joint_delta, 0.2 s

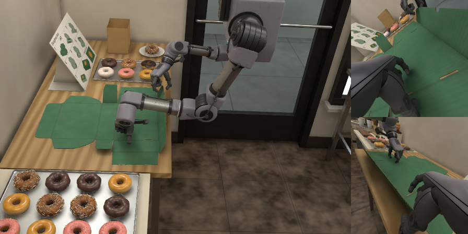R joints -19 20 122 54 -69 -22, 338 -205 895, -12 34 -93, 82 57 10, 35, tips 15 12 113, 24 81 114, 5 43 75, -11 40 66, -27 38 59. L joints 15 -6 84 31 -91 -76, 478 124 845, 0 -1 -100, -17 98 -1, 38, tips 15 -10 112, 24 -81 114, 5 -44 75, -11 -40 66, -27 -38 60. Torso joints 559. Base. Camera 343 1507 1922, -4 -82 -57, -100 1 5

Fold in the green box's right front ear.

R542493456508488483499t500500500i500500500m500500500r500500500l500500500 L496500495496506496502t501501501i500499501m500500500r500500500l500500501 B500500500
